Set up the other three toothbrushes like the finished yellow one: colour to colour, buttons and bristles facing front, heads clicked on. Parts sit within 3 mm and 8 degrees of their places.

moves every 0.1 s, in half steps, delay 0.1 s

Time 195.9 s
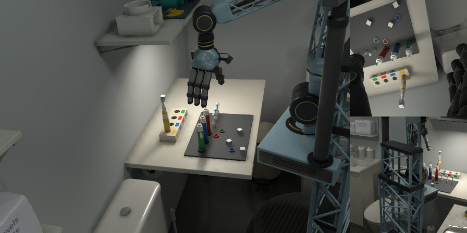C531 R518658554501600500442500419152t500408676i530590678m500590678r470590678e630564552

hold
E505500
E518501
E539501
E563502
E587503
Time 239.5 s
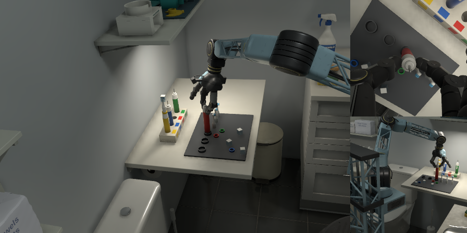C531 R514700593474596496471496596020t500477676i530603673m500521678r470608670e578603494

R451480538500550500500i500499500r500496502e478536507
R448482541500560500500r500495502e474548505
R444486539501564502500e472552507
R447486539501566502500i500498501r500495502e472552510
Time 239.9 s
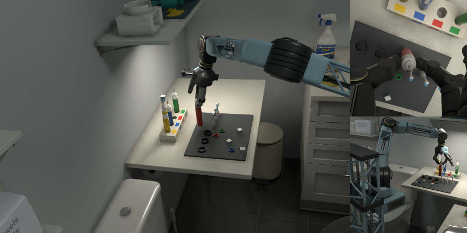C531 R505696601475597504503496600020t500477676i530599675m500521678r470602673e573611496

R448486541501566502500i500497501r500495502e472554517
R447490539501564502500e473556524
R447492537500562503500e475556533
R447490539500562503500i500498501r500498501
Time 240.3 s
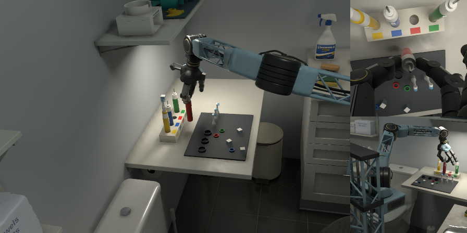C531 R493693609480597516548495588020t500477676i530596676m500521678r470596675e567622500

R445492541501560502500
R443498540501554502500
R444502536500544503500
R455508533500528503500e493538572
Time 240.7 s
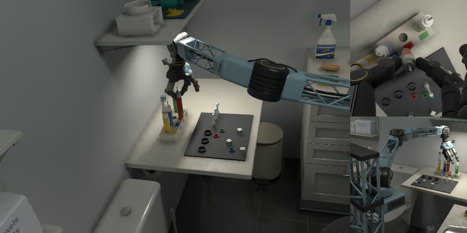C531 R482692617489597523580495560020t500477676i530595676m500521678r470595676e563633513

R470514526
R481514515
hold
hold
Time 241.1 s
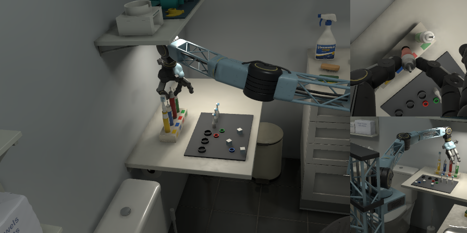C531 R475695623491597524587495549020t500477676i530594677m500521678r470594676e562639525

R502498499501500502500
hold
hold
R501500502
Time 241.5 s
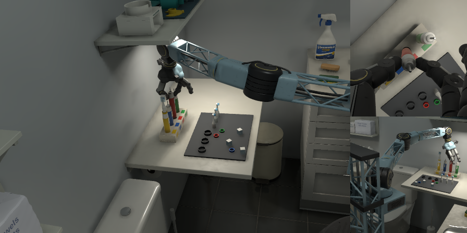C531 R474695623491596525587496549020t500477676i530594677m500521678r470594676e562639524

R500502503
R500506503
R498508501502500499500
R500510500
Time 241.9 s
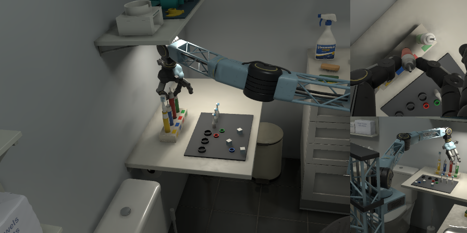C531 R474695623491596525587496549020t500477676i530594677m500521678r470594676e562640525

R500510500
R503510500
R502510499
R500512500
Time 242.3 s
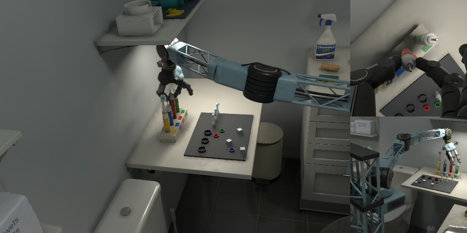C531 R474698623491596525587495549020t500477676i530594677m500521678r470594676e562641524

R500512500
R501512502
R500510500
R500510500
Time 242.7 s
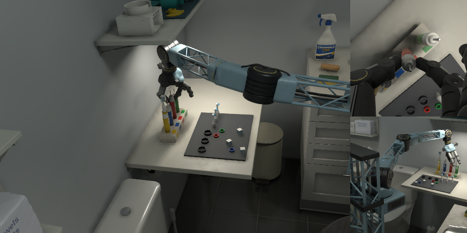C531 R474700623491596525587495549020t500477676i530594677m500521678r470594676e561642524

R500510500
R502510499
R502510499
R500510500
